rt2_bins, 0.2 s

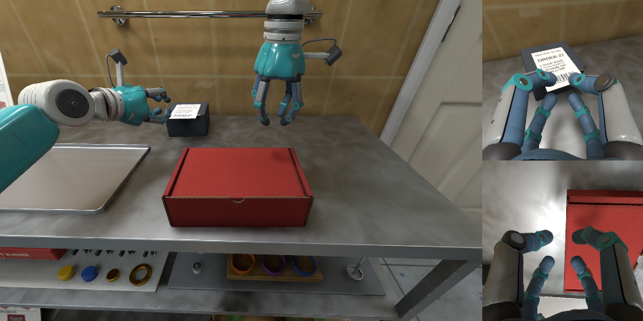R 542 -55 905, 4 1 -100, -73 68 -2, 34, tips 0 -24 123, 23 0 123, 0 24 123, -23 0 123. L 645 206 888, 89 -35 -30, -4 -71 70, 24, tips 0 18 123, 19 0 123, 0 -19 123, -19 0 123. Base. Head 1 34. Camera 166 2 1055, 82 2 -57, 2 -100 0

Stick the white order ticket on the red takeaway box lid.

0 128 128 128 128 128 128 186 128 128 128 128 128 128 128 128 128 128 128 128 134 125 115 128 128 128 207 128 128 128 128 128 128 128 128 128 128 128 128 128 128 128 128 128
